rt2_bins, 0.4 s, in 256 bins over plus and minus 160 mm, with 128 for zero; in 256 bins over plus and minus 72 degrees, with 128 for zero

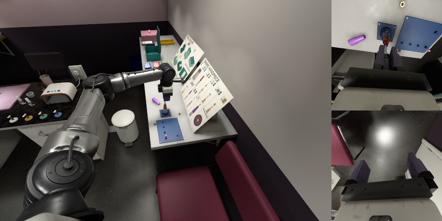R 443 -439 21, 0 0 -100, 0 -100 0, 94. L 459 625 138, 0 0 -100, -26 -96 0, 15. Base. Head 65 46. Camera 194 73 662, 30 63 -72, 91 -43 0

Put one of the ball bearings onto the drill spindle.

0 128 128 128 128 128 128 0 128 128 123 128 128 128 255 128 128 128 128 128
